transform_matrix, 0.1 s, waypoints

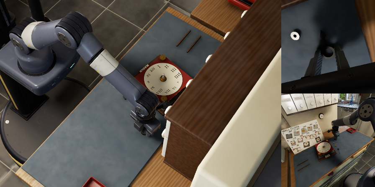R 627 0 26, 0 1 -100, 99 -16 0, 29. Base. Camera 991 -561 1478, -28 41 -87, 81 59 1
matrix: 0.159 0.987 -0.002 0.627 0.987 -0.159 0.005 0.000 0.005 -0.002 -1.000 0.026; gripper: 0.029
base: 0.000 0.000 0.000

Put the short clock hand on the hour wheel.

matrix: 0.163 0.987 0.005 0.627 0.987 -0.163 0.005 0.001 0.005 0.004 -1.000 0.048; gripper: 0.022
